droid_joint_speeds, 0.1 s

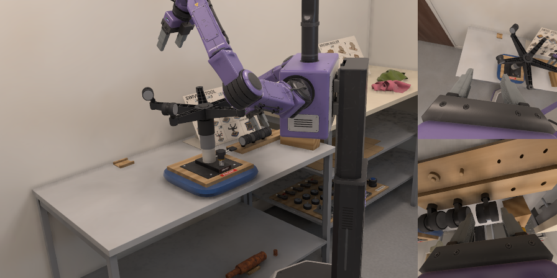R joints 72 67 74 54 74 116 -26, 372 -548 791, -50 29 -82, -50 -87 0, 59. L joints 135 69 100 93 -23 -127 -129, 449 333 1368, 54 -31 -79, -50 -87 0, 62. Torso joints 756. Base. Camera -206 1754 1600, 33 -88 -34, -94 -34 -6

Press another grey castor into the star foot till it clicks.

[-0.20, -0.06, 0.02, -0.03, 0.17, -0.25, 0.10, 0.37, 0.00, 0.00, 0.00, 0.00, 0.00, 0.00, -0.01, 0.34, 0.000, 0.000, 0.000, 0.00]
